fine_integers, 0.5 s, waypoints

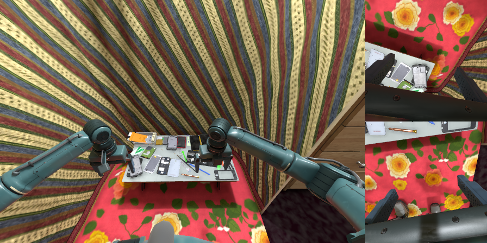R 449 -170 518, 0 0 -100, 0 -100 0, 110. L 468 208 533, 0 0 -100, 0 100 0, 110. Base. Camera 115 -10 1028, 79 -9 -61, -12 -99 0
44942,-16967,51838,31411,1,14,11000,46818,20790,53314,3,-31415,-1,11000,0,0,0

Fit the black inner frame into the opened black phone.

44954,-16964,51793,31407,1,9,11000,46824,20793,53272,-3,-31412,0,11000,13913,2680,-642
